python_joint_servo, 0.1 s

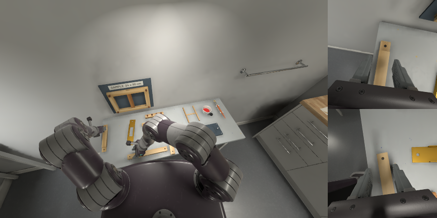R joints -48 48 59 60 -73 -25 -156, 281 188 75, -8 51 -85, 99 16 0, 47. L joints 40 51 65 40 106 16 47, 481 467 78, 53 10 -84, 17 -99 -1, 48. Torso joints 935. Base. Camera 16 -1 942, 59 -3 -80, -6 -100 0
right.servo_j([-0.831, 0.842, 1.035, 1.041, -1.268, -0.441, -2.722])
right.gripper.move(0.047)
left.servo_j([0.700, 0.882, 1.130, 0.701, 1.850, 0.279, 0.821])
left.gripper.move(0.048)
torso.move(0.935)
base.move(0.000, 0.000, 0.000)

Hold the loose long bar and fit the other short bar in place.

right.servo_j([-0.825, 0.858, 1.037, 1.027, -1.267, -0.443, -2.730])
left.servo_j([0.700, 0.883, 1.128, 0.702, 1.849, 0.279, 0.823])
